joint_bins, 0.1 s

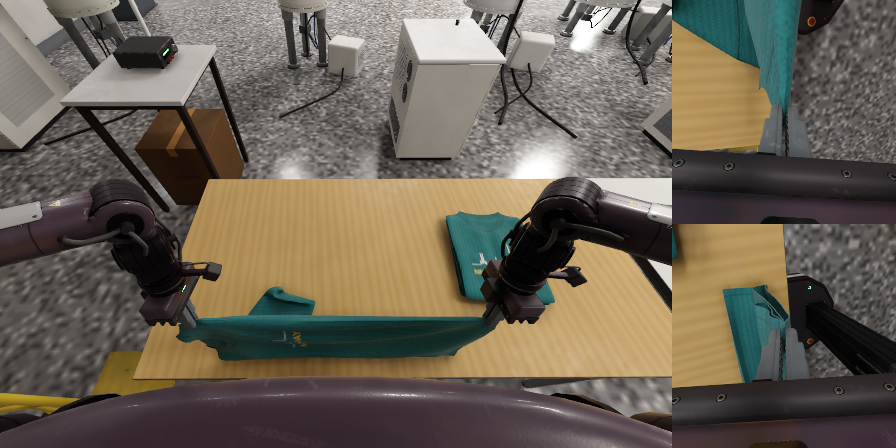R joints 97 76 -116 123 -82 2 46, 289 -322 269, -26 0 -97, -97 0 26, 3. L joints 96 72 -117 124 -81 1 51, 286 303 266, -26 0 -96, -96 -1 26, 3. Torso joints 932. Base. Head 0 54. Camera 128 0 832, 58 0 -81, 0 -100 0

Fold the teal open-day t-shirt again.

127 125 128 125 130 128 127 0 127 125 128 125 130 128 127 0 128 128 128 128 128 128
